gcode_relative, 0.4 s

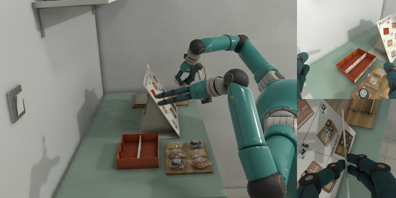R 518 -325 187, 39 -37 -84, -81 -57 -12, 0, tips 0 -8 145, 12 7 147, -12 7 146. L 404 302 313, 83 -42 -35, -49 -86 -14, 126, tips 0 75 145, 12 -74 147, -12 -74 147. Base. Camera 142 1418 671, 29 -91 -30, -96 -29 -6

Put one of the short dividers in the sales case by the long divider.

T1 G91 G1 X-11.8 Y91.5 Z20.6 A-0.2 B-3.3 C9.4 S0.5
